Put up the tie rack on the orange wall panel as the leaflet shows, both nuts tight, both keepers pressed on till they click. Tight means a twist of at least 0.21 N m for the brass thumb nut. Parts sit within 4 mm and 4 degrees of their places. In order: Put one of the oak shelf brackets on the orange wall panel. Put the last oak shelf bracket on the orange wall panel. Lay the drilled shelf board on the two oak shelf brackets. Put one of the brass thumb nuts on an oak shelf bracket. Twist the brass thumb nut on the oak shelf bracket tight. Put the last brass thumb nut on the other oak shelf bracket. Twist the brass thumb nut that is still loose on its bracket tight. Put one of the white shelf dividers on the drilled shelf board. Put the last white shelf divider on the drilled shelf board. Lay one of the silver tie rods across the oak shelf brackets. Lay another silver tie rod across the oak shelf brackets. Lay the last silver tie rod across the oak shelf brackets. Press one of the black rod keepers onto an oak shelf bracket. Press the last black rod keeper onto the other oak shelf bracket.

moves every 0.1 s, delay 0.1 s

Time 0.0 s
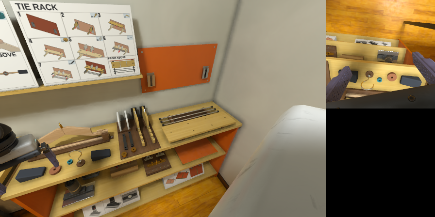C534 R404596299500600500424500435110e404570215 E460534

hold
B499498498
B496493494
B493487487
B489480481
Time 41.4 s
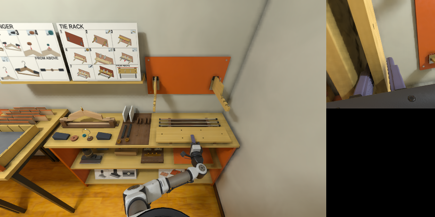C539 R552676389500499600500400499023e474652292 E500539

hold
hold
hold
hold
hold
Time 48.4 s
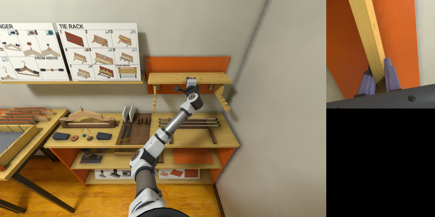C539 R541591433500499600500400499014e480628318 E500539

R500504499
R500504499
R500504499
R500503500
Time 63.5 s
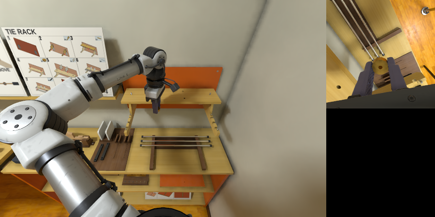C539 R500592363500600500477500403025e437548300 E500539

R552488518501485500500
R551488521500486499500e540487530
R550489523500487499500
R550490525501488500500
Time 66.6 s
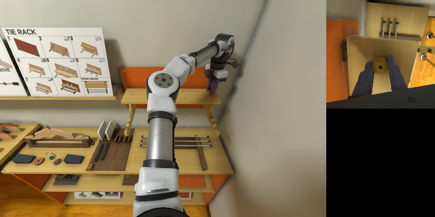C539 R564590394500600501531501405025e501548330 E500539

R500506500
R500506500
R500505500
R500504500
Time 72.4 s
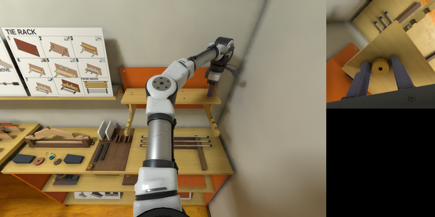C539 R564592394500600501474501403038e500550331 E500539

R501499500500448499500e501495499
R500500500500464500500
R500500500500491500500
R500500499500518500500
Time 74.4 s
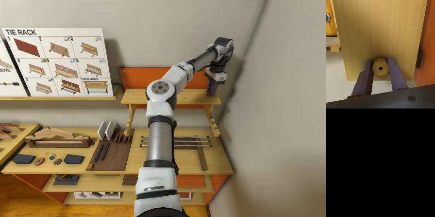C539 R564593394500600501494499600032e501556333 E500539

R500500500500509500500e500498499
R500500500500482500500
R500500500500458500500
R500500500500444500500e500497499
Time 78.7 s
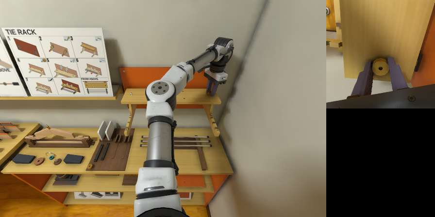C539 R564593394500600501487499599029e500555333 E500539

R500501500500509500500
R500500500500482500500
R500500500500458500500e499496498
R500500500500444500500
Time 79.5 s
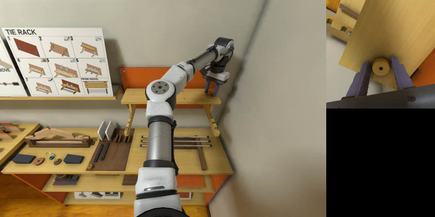C539 R564593394499600501418499557038e501554332 E500539

R500500500499435499500
R499500500500435500500
R500500500500435500500e501496499
R500500500500436499500
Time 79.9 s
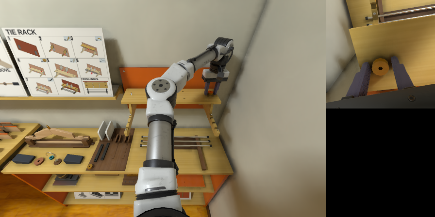C539 R564593394499600501404500471038e501553332 E500539

R500500500500436499500e499494498
R500500500499435499500
R500499500499435499500e501494498
R500500500500437499480
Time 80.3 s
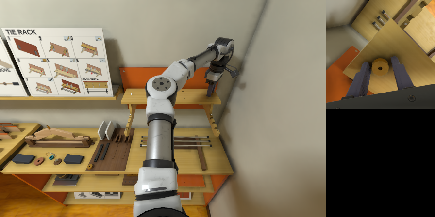C539 R564593394499600500464500407038e501551331 E500539

R500500500500448500500
R500500500500464500500
R500500500500491500500e500497499
R500500500500518500500
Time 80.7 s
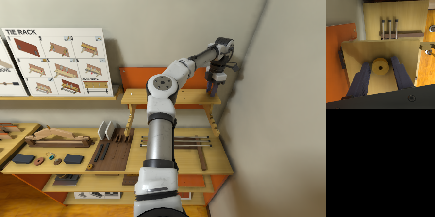C539 R564593394499600501524501403028e501550331 E500539

R500500500500542500500
R500500500500556500500e499504501
R500500500500563500500
R500500499500565501500
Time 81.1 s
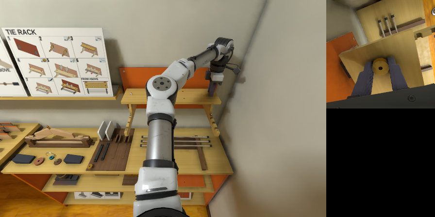C539 R564593394500600501467500406027e500551331 E500539

R500500499501565501500e500504502
R500500499500565501500
R500500499500565501500e500502500
R500500499500565501500
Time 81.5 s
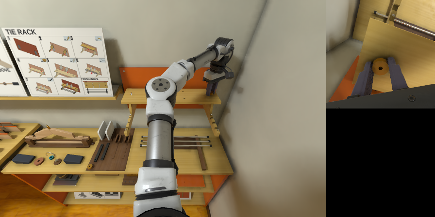C539 R564593394500600501405500467027e500553332 E500539

R500500499500565501500e500502500
R500500499500565501500
R499500499500564501500
R499500499500564501500e501503501
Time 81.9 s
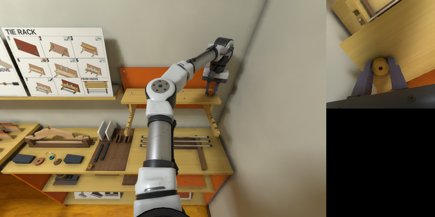C539 R564593394500600501416500554027e500555332 E500539

R499500499501565501500
R499500499501563501514e499500500
R499500500501552501511
R499500500500537501500
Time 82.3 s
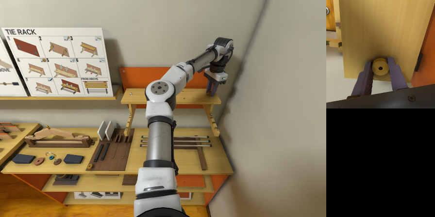C539 R564593394500600501487499599027e500555333 E500539

R499500500500509501500
R499500500500482500500
R500500499500458500500e499496499
R500500500500444500500
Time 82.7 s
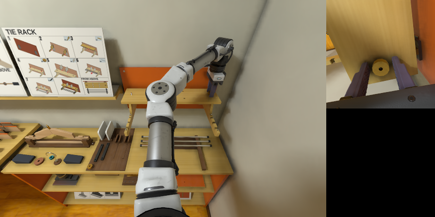C539 R564593394500600501490499599040e500556333 E500539

R501500500500437500500e500496498
R501500500500435499500
R500500500499435499500e501495499
R500500500499435499500
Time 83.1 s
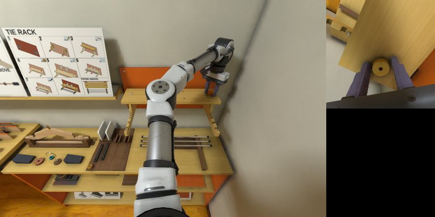C539 R564593394499600501418499557038e500554332 E500539

R500500500500435499500
R500500500500435499500e499496499
R499500500499435499500
R500499500499435499500e500494498
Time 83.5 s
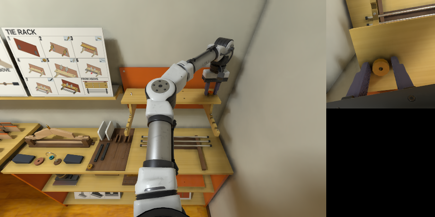C539 R564593394500600501404500470038e500552332 E500539

R500500500500436500500
R500500500500436500500e500494498
R500501500500436499500
R500500500500437499480
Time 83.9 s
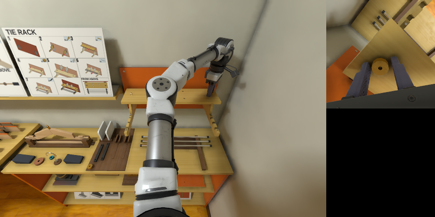C539 R564593394499600501463500407038e500551331 E500539

R500500500499447499500e500495498
R500500500499461499500
R500499500500479500500
R500500500500492500500
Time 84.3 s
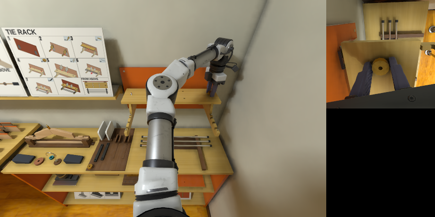C539 R564593394500600500528500404026e500549331 E500539

hold
hold
R500500500500500500490
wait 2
R500500500500513500500
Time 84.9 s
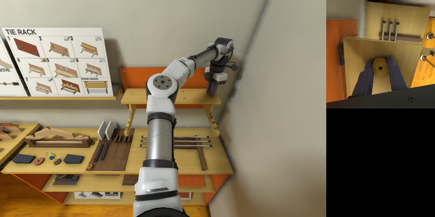C539 R564593394500600500531501405025e501549331 E500539

R500500500500527500500
R500500500501544500500e500502502
R500500500501556501500
R500500500501563501500
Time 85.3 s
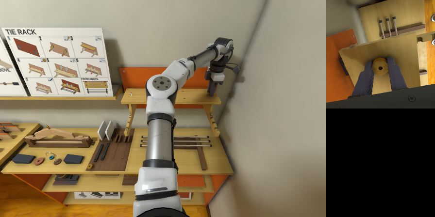C539 R564593394500600501467500406025e500551331 E500539

R500500499501565501500e500503502
R500500499500565501500
R500500499500565501500
R500500499500565501500e501503501
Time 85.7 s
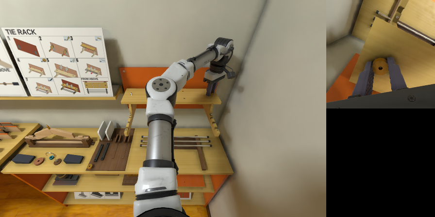C539 R564593394500600501410500457025e500553332 E500539

R500500499500565501500
R500500499500565501500e501501500
R499500499500565501500
R499500499501565501500
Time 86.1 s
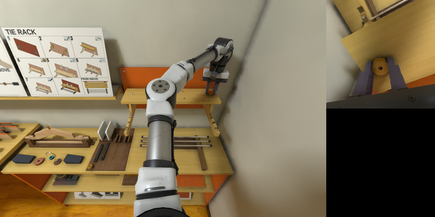C539 R564593394500600500410500544025e500554332 E500539

R499500499501565501500e500502501
R499500499501565501500
R499500499501562502514
R499500499501552502513e500501500
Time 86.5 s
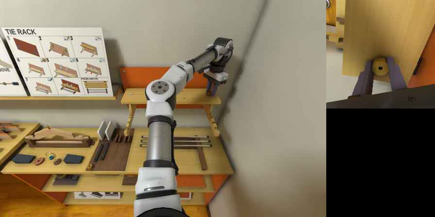C539 R564593394500600500477500597025e500556333 E500539

R499500499501537501500
R499500500500509500500
R500500501500482500500
R500500501500458500500e500497499
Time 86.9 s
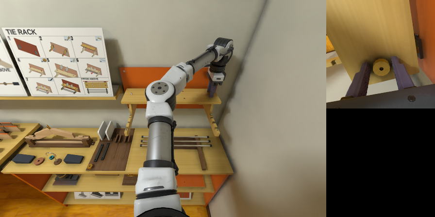C539 R564593394500600501497499600038e501556333 E500539

R500500499500444500500
R500500499500437499500e500494500
R500500500499435499500
R500500501499435499500
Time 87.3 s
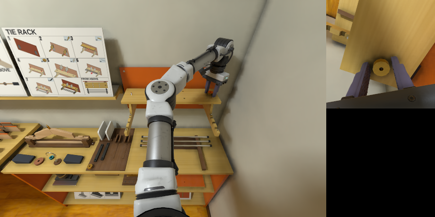C539 R564593394500600501425499566038e500554332 E500539

R500500500499435500500e502497499
R500500500500435500500
R500499500500435500500e500494498
R500500500500435499500
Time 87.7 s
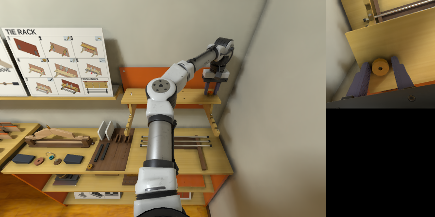C539 R564593394499600501402499482038e500553332 E500539

R500500500500435499500e499495498
R500500500500436499500
R500499500499436499500e500495498
R500500500499435499500
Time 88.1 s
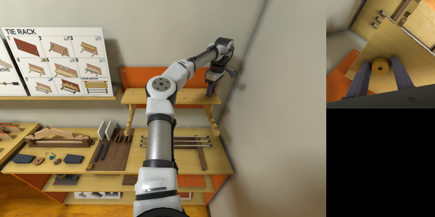C539 R564593394500600501453500412038e500551331 E500539

R500501500500437499480
R500501500500448499500e499495499
R500500500500464500500
R500499500500491500500
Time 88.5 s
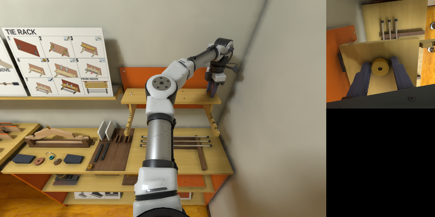C539 R564593394500600501523501403027e500550331 E500539

R500499500500517500500
R500499500500542500500
R500500500501557501500e500503501
R500500500501564501490
